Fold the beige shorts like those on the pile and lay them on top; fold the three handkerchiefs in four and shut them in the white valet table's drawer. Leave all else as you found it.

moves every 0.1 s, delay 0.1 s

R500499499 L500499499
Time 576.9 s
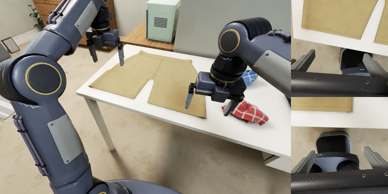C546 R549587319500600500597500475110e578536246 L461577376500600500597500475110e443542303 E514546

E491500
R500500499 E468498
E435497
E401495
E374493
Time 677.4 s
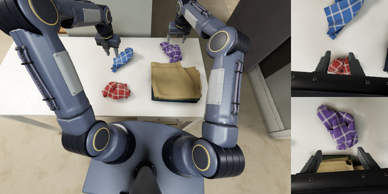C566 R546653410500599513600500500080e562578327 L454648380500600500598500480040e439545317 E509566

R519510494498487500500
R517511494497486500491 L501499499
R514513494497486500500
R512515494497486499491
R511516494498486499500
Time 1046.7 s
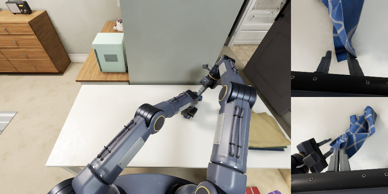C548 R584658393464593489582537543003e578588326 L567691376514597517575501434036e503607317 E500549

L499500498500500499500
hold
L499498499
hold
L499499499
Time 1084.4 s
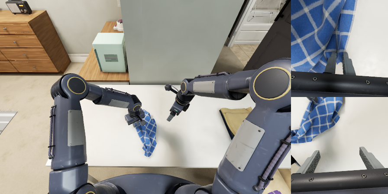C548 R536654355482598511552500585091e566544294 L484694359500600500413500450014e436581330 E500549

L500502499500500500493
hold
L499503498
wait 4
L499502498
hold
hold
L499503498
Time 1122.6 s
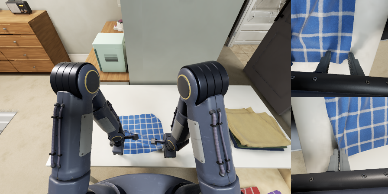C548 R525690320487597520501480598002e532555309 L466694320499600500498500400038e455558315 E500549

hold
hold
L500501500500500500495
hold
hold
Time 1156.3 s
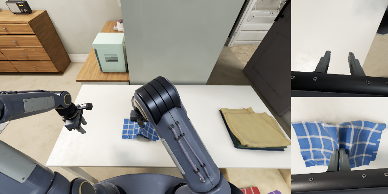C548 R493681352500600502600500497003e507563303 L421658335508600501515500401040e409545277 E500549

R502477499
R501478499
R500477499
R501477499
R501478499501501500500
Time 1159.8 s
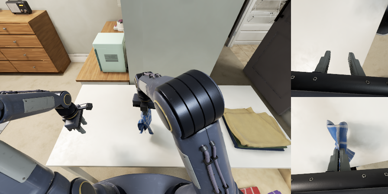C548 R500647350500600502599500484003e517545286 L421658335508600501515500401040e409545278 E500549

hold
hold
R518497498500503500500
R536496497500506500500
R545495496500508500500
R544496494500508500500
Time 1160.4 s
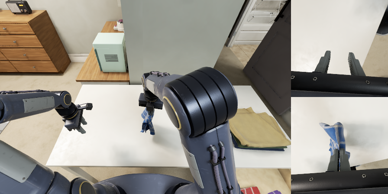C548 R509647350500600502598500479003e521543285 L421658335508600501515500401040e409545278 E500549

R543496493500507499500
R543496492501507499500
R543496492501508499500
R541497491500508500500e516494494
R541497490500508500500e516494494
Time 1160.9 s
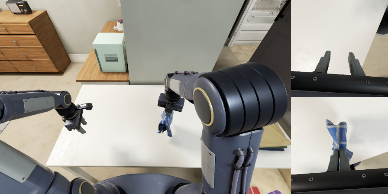C548 R531645346501600503594500465003e532539282 L421658335508600501515500401040e409545278 E500549

R540497488500508500500e517494494
R539497488500507499500
R540498487500507499500
R539498487500508500500
R538498486500508500500
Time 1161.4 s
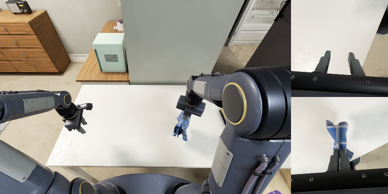C548 R550644341502600503589500454003e541536279 L421658335508600501515500401040e408545278 E500549

R537498485500508499500
R536499485500508499500
R535499485500508500500
R535500484500508500500
R535500482500509499500
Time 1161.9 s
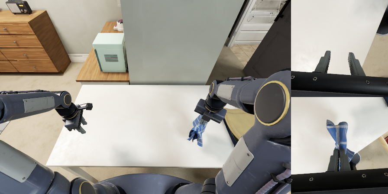C548 R571643333502600502580500441003e551534275 L420658335508600501515500401040e408545278 E500549

R534500481500510499500
R533500479500510500500e512499490
R533501476500510500500e513499489
R532501476500509500500e513499488
R532501474500510500500
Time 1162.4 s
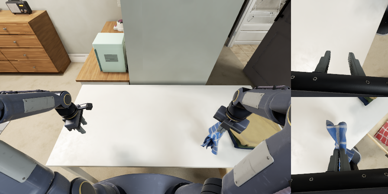C548 R588644322503600502569500428003e559533269 L420658335508600501515500401040e408545278 E500549

R532502473500510499500
R532502472500510499500
R531502472500509499500
R530502471500509500500
R530502469500510500500
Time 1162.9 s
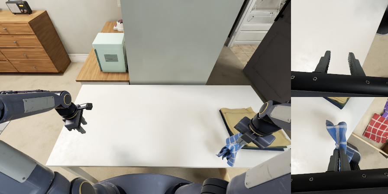C548 R605645308503600502555500417003e566533262 L420657335508600501515500401040e408545278 E500549

R530502469500510500500
R529502469499510499500
R529503468499510499500
R528503469500510500500
R528503469500509500500
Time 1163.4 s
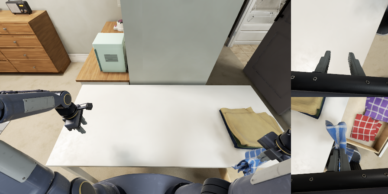C548 R619647293504600501541499409003e571534259 L420657335508600501515500401040e408545278 E500549

R528503469500509500500
R527503470500508500500
R527503469500508500500
R527503469500506500500
R528504469500506500500
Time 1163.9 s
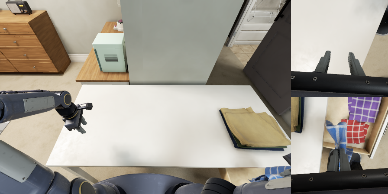C548 R635649276503600501525500403003e580537251 L420657335508600501515500401040e408545278 E500549

R528504469499506500500
R527505469499506500500e517510482
R527505468500505499500
R525505468500505500500
R524505467500506500500
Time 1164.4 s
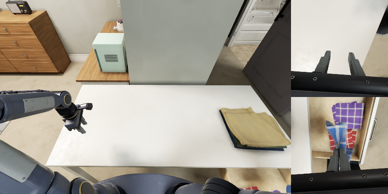C548 R648651261503600501516500401003e590543239 L420657335508600501515500401040e408545278 E500549

R523506466500506500500
R522507465500506500500
R520507467500506500500e512516478
R518507466499506500500e510517477
R515508466499504500500e508515480
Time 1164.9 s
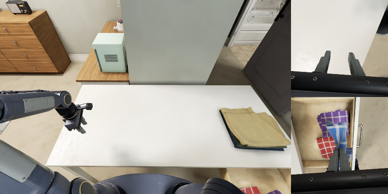C548 R660655243502600501506500400003e597551228 L420657335508600501515500401040e408545278 E500549

R513509465500503500500e508515482
R512511465500503500500
R511513463
R510514462500502501500e506522474
R508514465500502501500e505522475
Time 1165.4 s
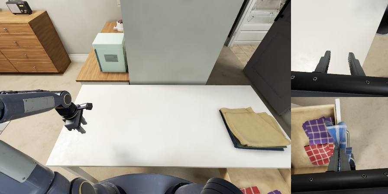C548 R667660225501600500500500400003e601559218 L420657336508600501515500401040e408545278 E500549

R504509478
R501503492
hold
hold
hold
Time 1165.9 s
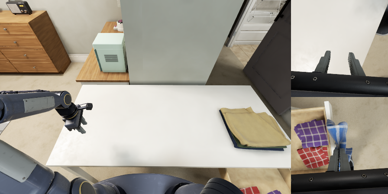C548 R669665215500600500498500400003e602565211 L420658336508600501515500401040e408545278 E500549

hold
hold
R499499500
hold
hold
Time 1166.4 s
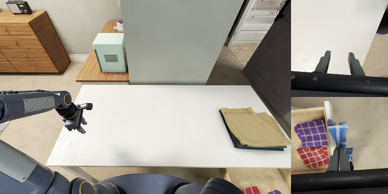C548 R669665215500600500498500400003e602565211 L420657336508600501515500401040e408545278 E500549

hold
hold
hold
hold
hold
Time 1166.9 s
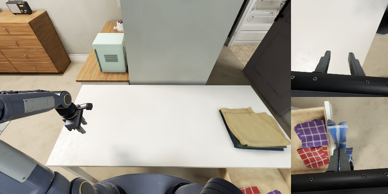C548 R669665215500600500498500400003e602565211 L420657336508600501515500401040e408545278 E500549

hold
hold
hold
hold
hold
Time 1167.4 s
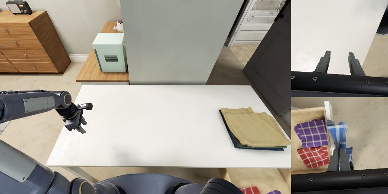C548 R669665215500600500498500400003e602565211 L420657336508600501515500401040e408545278 E500549

R500506493
R501513487
R501517488
R501517493
R500518498
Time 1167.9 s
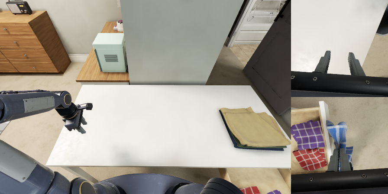C548 R669670212500600500498500400003e603569209 L420657336508600501515500401040e408545279 E500549

R500519502
R500517506e505513494
R500512509e503510495
R499508513
R499505518499500500500
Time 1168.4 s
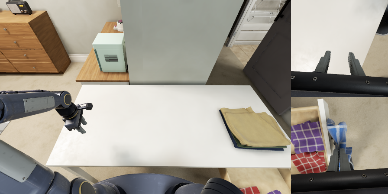C548 R670678213500600500498500400003e606575206 L420657336508600501515500401040e408545278 E500549

R500505521
R500505522
R499505521
R499506519499500500500e506504505
R500507519e506508502
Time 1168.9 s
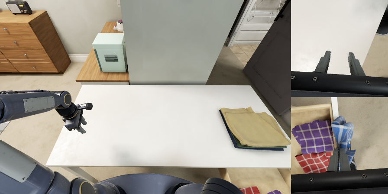C548 R670682225500600499498499400003e609575210 L420657336508600501515500401040e408545278 E500549

R500509518499500500500e507508503
R500509517499500500500
R499510517499500500500
R499510517499500500500
R499510517e508509505
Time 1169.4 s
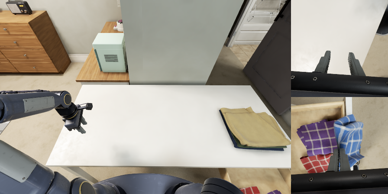C548 R670687234500600497499497400003e613579213 L420657336508600501515500401040e408545278 E500549

R500510516499501500500e507512502
R500510516e508511504
R500510516499500500500e509509508
R500510516498500499500e509508509
R499512516e508512506
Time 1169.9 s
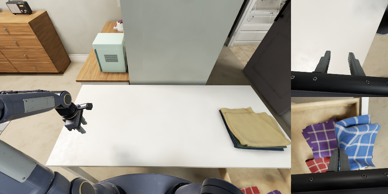C548 R670693243500600495498495400003e618584216 L420657336508600501515500401040e408545278 E500549

R499511516499500500500e507515502
R499511515
R500511515499500500500
R500512516
R500511515499500500500e508513508
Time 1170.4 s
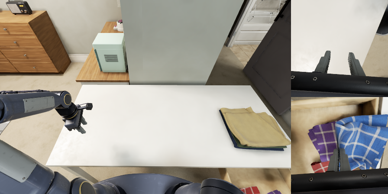C548 R670699252500600492498492400003e622590219 L420657336508600501515500401040e408545278 E500549

R500511515499500499500e507517504
R499512516499500499500
R499512515
R500512515499500500500
R500512514
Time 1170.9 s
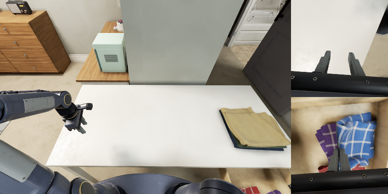C548 R671705259500600491498491400003e626597223 L420658335508600501515500401040e408545278 E500549

R499512515
R499511516
R500512515
R500512515
R499511515
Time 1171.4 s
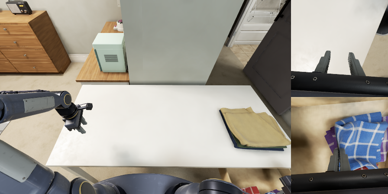C548 R671713268500600490498490401003e629604229 L420658335508600501515500401040e408545278 E500549

R499506509
hold
hold
hold
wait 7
R499502500499500500500
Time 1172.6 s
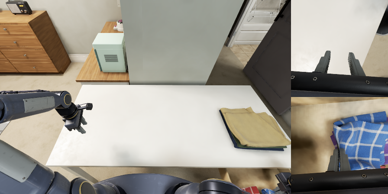C548 R671715271500600490498490400003e630607232 L420658335508600501515500401040e408545278 E500549

R499505500
R499506501500500500500
R499504502502500500510
R499502502503500500500
R500500502502500500518
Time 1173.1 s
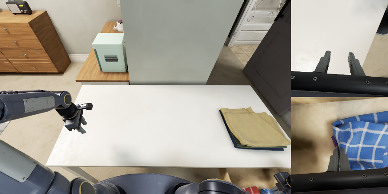C548 R671718272500600490499490400003e631609233 L420658335508600501515500401040e408545278 E500549

R499499503502500500500
R499499504503500500506
R499499502503500500500
R500498502502500500500
R500497501
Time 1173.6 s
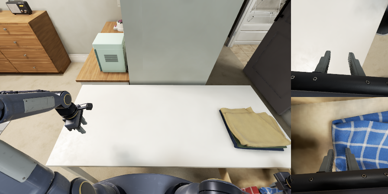C548 R671718273500600495499495400027e630609231 L420658335508600501515500401040e408545278 E500549

R500496501
R499492501
R499488501
R499484500
R499482499500500500504
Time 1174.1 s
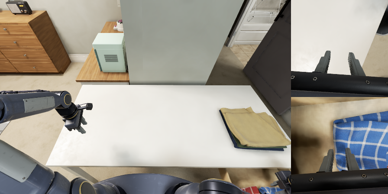C548 R671714274500600496499496400027e630607231 L420658335508600501515500401040e408545278 E500549

R499478498
R500474497501500500514
R500472495
R498471493500500500530
R494470489501500501500
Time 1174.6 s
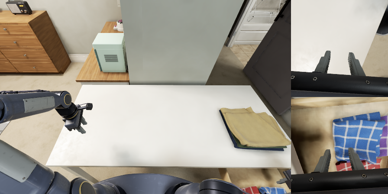C548 R671702273500600496498496400048e628599228 L420658335508600501515500401040e408545278 E500549

R488470486504500502526
R480473481503500502500
R473478479501500503520
R467482479500500504500
R465486479500500504506
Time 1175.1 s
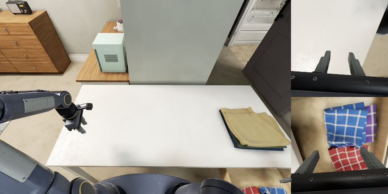C548 R661688264496600499499499400095e620585219 L420658335508600501515500401040e408545278 E500549

R467490481500500504500
R471494485
R482497491500500502500
hold
hold
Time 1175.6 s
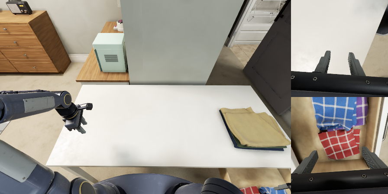C548 R648684257492600500499499400101e612576213 L420658336508600501515500401040e408545278 E500549

R500500500
R501501500500500500489
R510505502500500499500
R520510505500500498478
R525514507500500497500
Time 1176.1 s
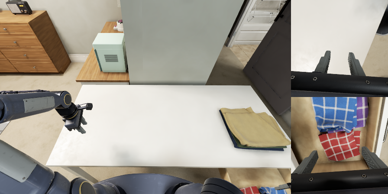C548 R650685258492600499499499400101e613578213 L420658336508600501515500401040e408545278 E500549

R524515507500500496467
R522516506501500496500
R519517505501500497484
R518519504500500497500
R516519504500500497490
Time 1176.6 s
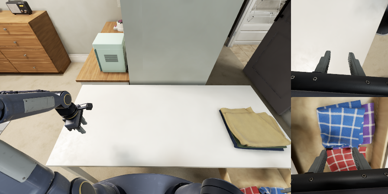C548 R663695261498600500499500400057e620588217 L420658336508600501515500401040e408545278 E500549

R515521504
R514523503500500499489
R512524502
R508525501
R501525501
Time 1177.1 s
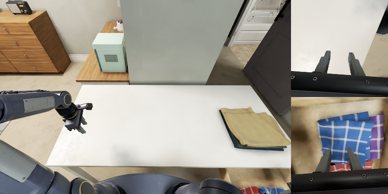C548 R670707263499600500499500400036e625600220 L420658335508600501515500401040e408545278 E500549

R496524501
R493516499
R492506500
R490501499
R490500499
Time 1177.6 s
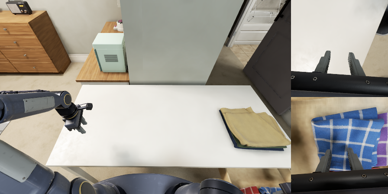C548 R668716263500600500499500400036e627606221 L420658335508600501515500401040e408545278 E500549

R490500499
R490500500
R490500500
R490500500
R490500499
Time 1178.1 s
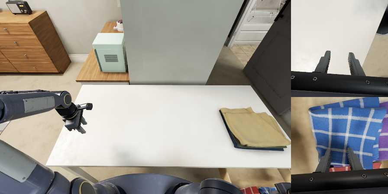C548 R663717264500600500499500400036e626604221 L420658335508600501515500401040e408545278 E500549

R490500499
R490500500
R491500500
R492501499
R494501499
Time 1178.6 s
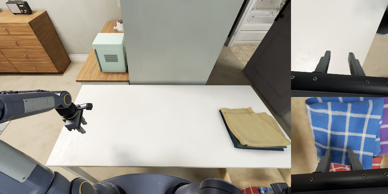C548 R658717263500600500499500400036e626602220 L420658335508600501515500401040e408545278 E500549

R496500500
hold
hold
hold
R500501500
R500503500
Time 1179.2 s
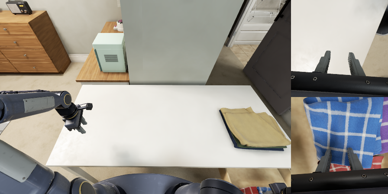C548 R657718264500600500499500400036e625602220 L420658335508600501515500401040e408545278 E500549

R500504500
R500504500
R500504499
R499504499
R499505499
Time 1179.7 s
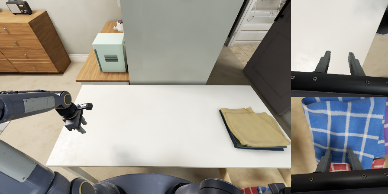C548 R657719264500600500499500400036e626604220 L420658335508600501515500401040e408545278 E500549

R500505500
hold
R499499499
hold
hold
